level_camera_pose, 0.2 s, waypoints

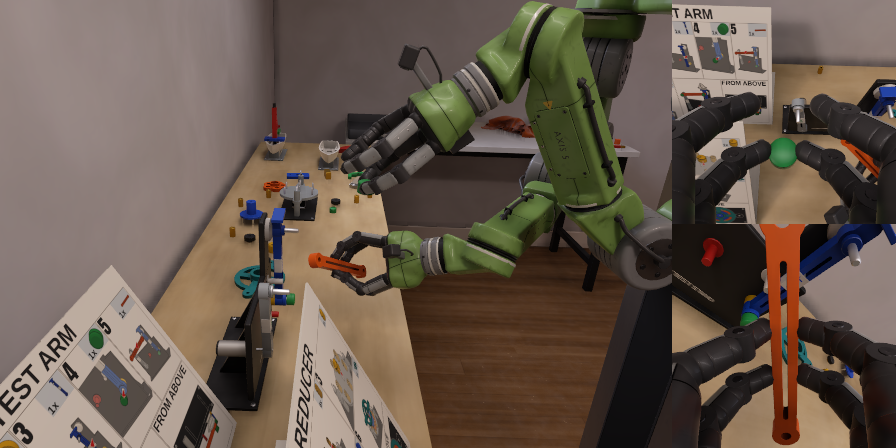R 26 405 766, -87 33 37, -6 -81 59, 12, tips 18 -13 146, 18 15 146, -18 14 146, -18 -14 145. L 36 181 599, -79 62 1, 1 0 100, 33, tips 18 25 147, 18 -24 147, -18 -16 145, -18 16 145. Base. Camera 1375, 1 39 92, 100 -3 0
R506601442413533537494419559012t500500500i500500500m500500500r500500500 L509545400421562501501500600033t500500500i500500500m500500500r500500500 B500500500

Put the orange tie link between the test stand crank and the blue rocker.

R504597436406520526490406534000t500515493i500478490m500479490r500521490 Lm500517493r500483493
